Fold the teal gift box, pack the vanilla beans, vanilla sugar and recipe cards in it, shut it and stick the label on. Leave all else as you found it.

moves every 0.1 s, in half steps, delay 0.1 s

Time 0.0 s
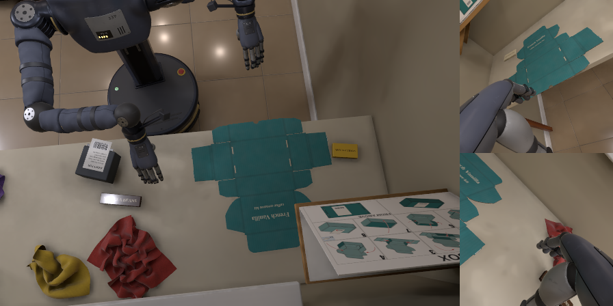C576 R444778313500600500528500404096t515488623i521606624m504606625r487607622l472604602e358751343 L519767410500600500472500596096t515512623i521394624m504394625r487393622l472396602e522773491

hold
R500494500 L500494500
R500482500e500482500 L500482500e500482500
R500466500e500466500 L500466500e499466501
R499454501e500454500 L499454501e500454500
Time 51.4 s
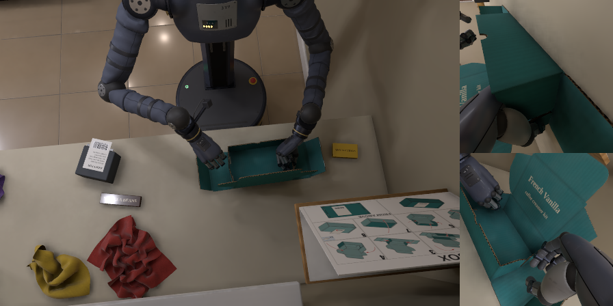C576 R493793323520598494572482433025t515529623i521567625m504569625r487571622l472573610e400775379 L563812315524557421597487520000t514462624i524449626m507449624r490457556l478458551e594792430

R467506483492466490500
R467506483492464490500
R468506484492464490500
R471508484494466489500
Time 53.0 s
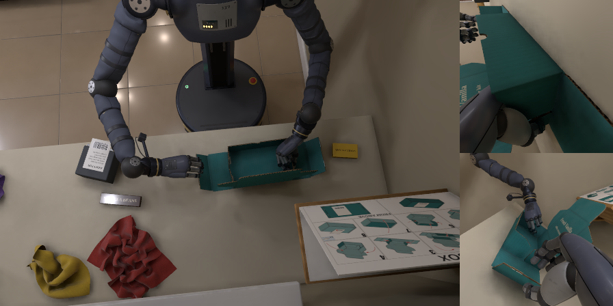C576 R474797314544590504589456509032t515523624i521570625m504571625r487571622l472573610e397770376 L563812315524557421597487520000t514462624i524449626m507449624r490457556l478458551e594792430

R504506498t500504500i500496500m500496500r500495500l500496500
R511524497t500505500i500495500
R520542493501498501500i500495500m500495500r500494500l500495500 L504520498
R524546495t500504500i500495500m500495500r500494500l500495500
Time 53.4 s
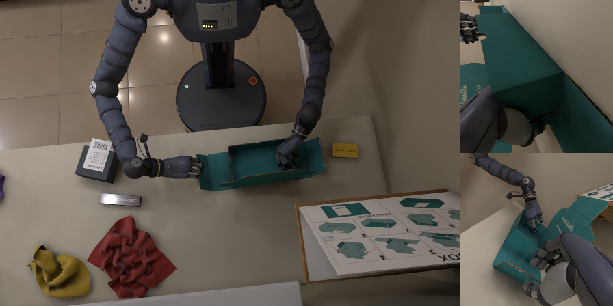C576 R475801314544590505589456509024t515528624i521566625m504567625r487566622l472569610e400772376 L562812315524557422597487520000t514462624i524449626m507449624r490457556l478458551e594792430

R522540496t500503500i500495500m500495500r500494500l500494500
R513524498t500503500i500495500m500495500r500494500l500494500
R504510498t500503500i500495500m500495500r500494500l500494500
R500502500t500504500i500495500m500495500r500494500l500494500
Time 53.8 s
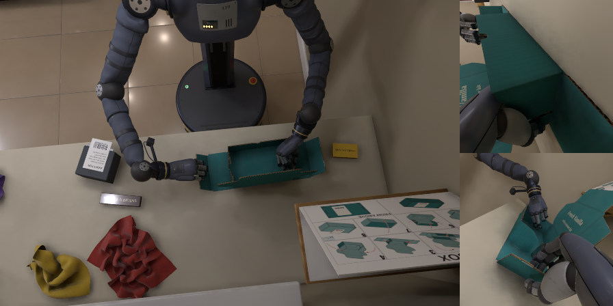C576 R478806314544590505589456509014t515531624i521560626m504560625r487559622l472562610e402774375 L562812315524557422597487520000t514462624i524449626m507449624r490457556l478458551e594792430

Rt500504500i500494500m500495500r500494500l500493500
R504498498499502507500t500504500i500494500m500495500r500494500l501493499
R511494497498500514500t500504500i500494500m500495500e494482489
R525476499497500524500t500504500m500495500
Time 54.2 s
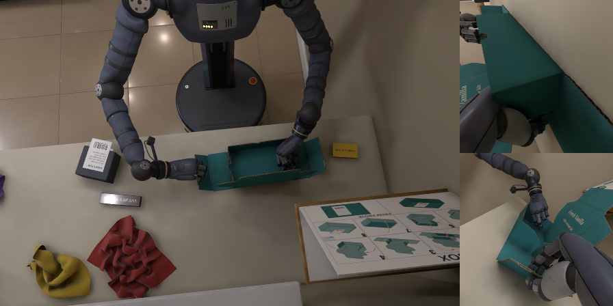C576 R479806314539592504591461509004t515535624i521553626m504554625r487552622l473553609e402772375 L562812315524557421597487520000t514462624i524449626m507449624r490457556l478458551e594792430

R538458503499500531500t500506498i500496498m500499499r500498499l500497500
R551448503497500533500t502519493i499491496m500497498r501496498
R558446504497500530500t504530486i499485492m500494496r501494497
R565450506497500530500t504532483i499485492
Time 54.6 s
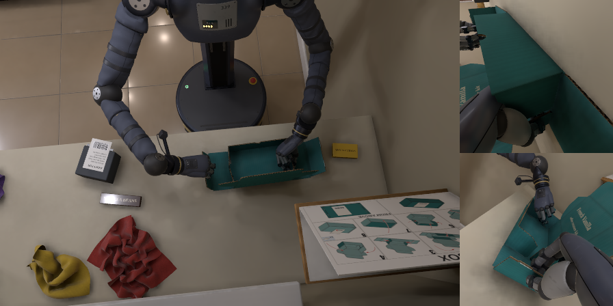C576 R487796315517599502598483510000t515537624i519550624m504551624r487551622l472553610e405764366 L563812315524557421597487520000t514462624i524449626m507449624r490457556l478458551e594792430

R572456507497500530500t504533484i500484493m501493497l501496499
R581464506497502533500t505533483m501494497l502495498
R588472507497502533500t505533484l502494498
R591484507497502527500i500485493
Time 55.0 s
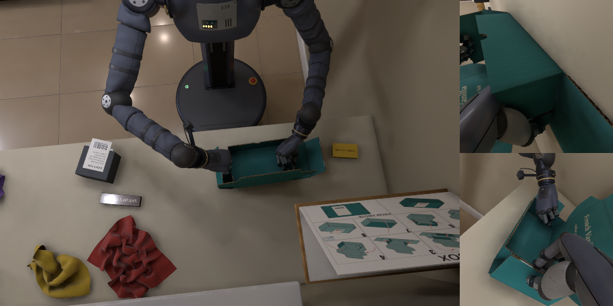C576 R502788317493600499599507511000t515537624i520549625m504550624r487551622l472555610e420755355 L562812315524557421597487520000t514462624i524449626m507449624r490457556l478458551e594792430

R585494508498502520500t503526489i499489495m500496498r501496498l501495498
R554500503t501509497i500496498m500499499r500499499l500498499
R515500498500502494500t500499500i501501500m500501500r500501500l500500499
R487490494501502482500t500498500i501502500m500502500r500502500l500502500
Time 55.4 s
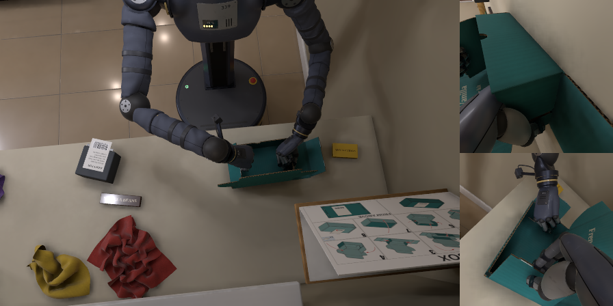C576 R513786319484599498598516511000t515535624i520550625m504551624r487552622l472556610e431752352 L563812315524557421597487520000t514462624i523449626m507449624r490457556l478458551e594792430

R471476493503502473500t500497500i500503500m500503500r500503500l500502500
R457466493504502466500t500497500i500504500m500505500r500504500l501502500
R443468497504500463500t500490499i500513500m500512500r500516500l499514499
R418482492505500462500t500482500i501519501m500521501r501518500l500516500e409528544
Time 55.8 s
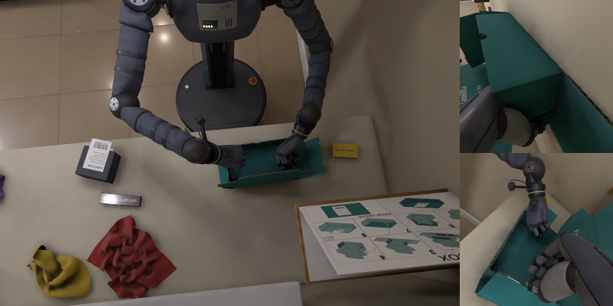C576 R505779318507600500599493510011t515530624i520555625m504557624r487559622l473561610e418757357 L563812315524557421597487520000t514462624i523449626m507449624r490457556l478458551e594792430

R399498486505500462500t500482500i501521501m500517501r500521500l499518500
R399510483504502460500t500489500i501518500m500515501l501513500
R416514488504500463500t500496500m500509500r500508499l500509499
R451512491505500477500l500505499
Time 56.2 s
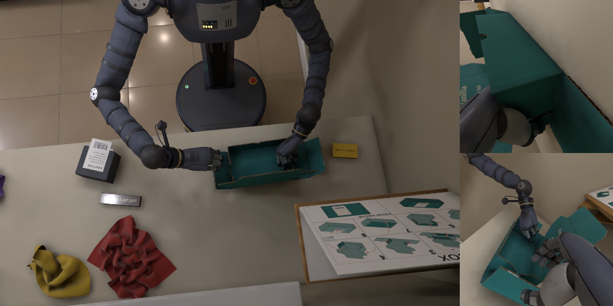C576 R485779316535593503593464509050t515513624i521579625m504578625r487579622l473581610e401764368 L562812315524557421597487520000t514462624i524449626m507449624r490457556l478458551e594792430

R486508495502500491500
Rr500501500
R504502498
hold
